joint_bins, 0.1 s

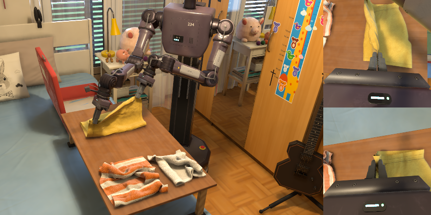R joints 39 5 -5 61 15 -74 36, 722 -298 856, 42 -17 -89, -70 -68 -20, 6. L joints 32 -5 -48 93 -56 -81 59, 484 -157 910, 50 -27 -82, -70 -68 -20, 3. Torso joints 721. Base. Camera 2005 346 1751, -85 -20 -49, -27 96 6

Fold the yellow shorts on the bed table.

124 128 132 133 126 127 127 17 131 128 124 127 124 131 138 2 128 128 128 128
